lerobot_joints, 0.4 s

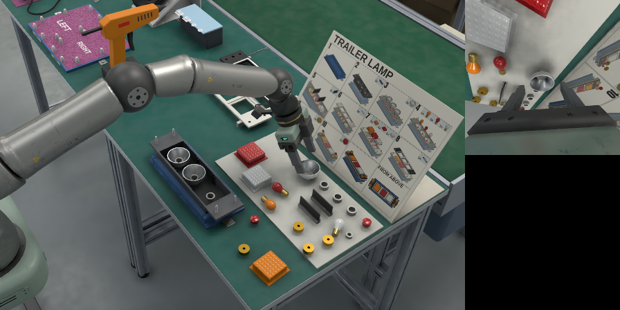R joints 2 67 -9 47 -14 53 -118, 790 -153 65, 20 -35 -91, 87 50 0, 72. Torso joints 515. Base. Camera 33 -871 1089, 42 57 -70, 81 -59 1
{"j1.pos": 2.4, "j2.pos": 66.9, "j3.pos": -9.3, "j4.pos": 47.4, "j5.pos": -13.6, "j6.pos": 52.6, "j7.pos": -117.9, "grip.pos": 66, "t1.pos": 515.1, "forward.pos": 0.0, "left.pos": 0.0, "turn_left.pos": 0.0}

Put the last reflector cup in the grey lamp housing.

{"j1.pos": 3.3, "j2.pos": 69.7, "j3.pos": -9.1, "j4.pos": 45.0, "j5.pos": -13.7, "j6.pos": 51.9, "j7.pos": -118.1, "grip.pos": 66, "t1.pos": 515.2, "forward.pos": 0.0, "left.pos": 0.0, "turn_left.pos": 0.0}
